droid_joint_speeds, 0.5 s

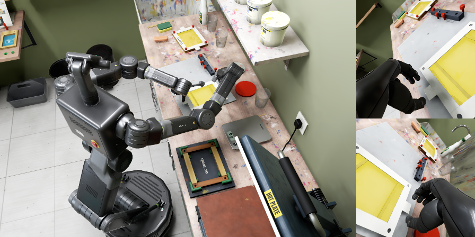R joints 66 24 -31 48 67 -78 -54, 654 -249 94, 9 -2 -100, 53 85 3, 39, tips 15 20 124, 21 74 125, 4 74 125, -12 74 122, -28 76 109. L joints 82 -15 -93 66 53 -112 128, 462 -106 71, 1 2 -100, -63 -77 -3, 39, tips 15 -20 125, 24 -73 126, 6 -74 125, -10 -41 66, -22 -39 60. Torso joints 362. Base. Camera -452 -846 1383, 47 40 -79, 60 -80 -5

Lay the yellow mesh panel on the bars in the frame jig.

[0.17, -0.22, 0.00, -0.65, 0.01, 0.18, -0.42, 0.59, 0.000, 0.000, 0.000, 0.000, 0.000, 0.000, 0.000, 0.000, 0.000, 0.000, 0.000, 0.000, 0.000, 0.000, 0.000, -0.06, -0.15, -0.01, -0.31, 0.01, -0.02, 0.11, 0.59, 0.000, 0.000, 0.000, 0.000, 0.000, 0.000, 0.000, 0.000, 0.000, 0.000, 0.000, 0.000, 0.000, 0.000, 0.000, 0.002, 0.000, 0.000, 0.000]
